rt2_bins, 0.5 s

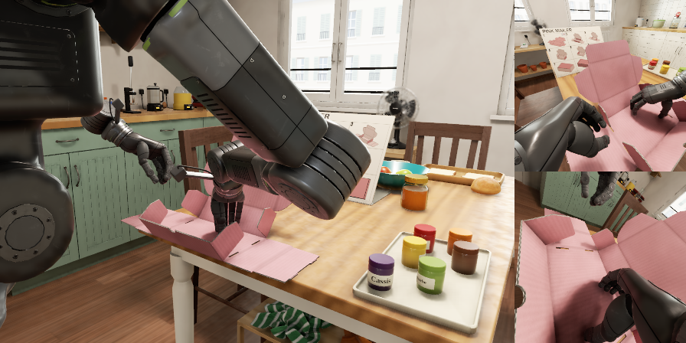R 418 0 16, 1 0 -100, 71 70 1, 76, tips 13 -1 124, 21 90 125, 4 90 125, -12 91 122, -27 93 108. L 413 205 121, -15 -55 -82, -97 26 0, 13, tips 15 -33 125, 21 -60 125, 4 -61 125, -12 -61 122, -28 -63 109. Base. Camera -186 -553 353, 78 58 -22, 60 -80 1

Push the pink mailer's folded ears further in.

0 123 126 193 129 130 135 255 131 168 119 128 101 124 128 109 126 128 119 128 128 116 128 108 139 140 127 107 94 221 128 128 128 128 128 128 128 128 128 128 128 128 128 128 128 128 128 128
